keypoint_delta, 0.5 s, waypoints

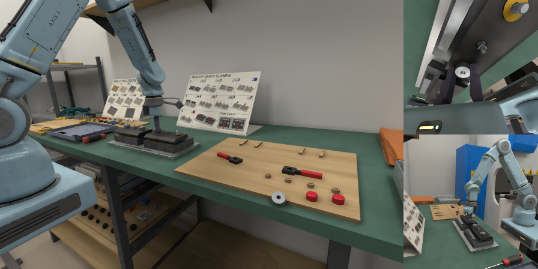R -178 189 769, 1 100 0, 24 0 -97, 27. Base. Camera 267, -2 28 96, 100 6 0

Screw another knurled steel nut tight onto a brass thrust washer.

R495500498517500492482500512 B500500500
